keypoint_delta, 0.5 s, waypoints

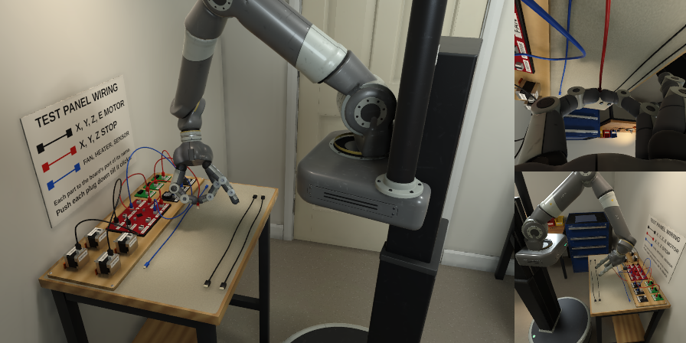R -175 604 995, 10 89 -44, 99 -5 12, 0, tips 0 -13 158, 30 105 171, 0 10 160, -30 105 171. Base. Camera 694, 0 45 89, 100 1 0

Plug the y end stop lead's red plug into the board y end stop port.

R492438487484517545482521554t500512493i500495503m500483490r500493503 B500500500
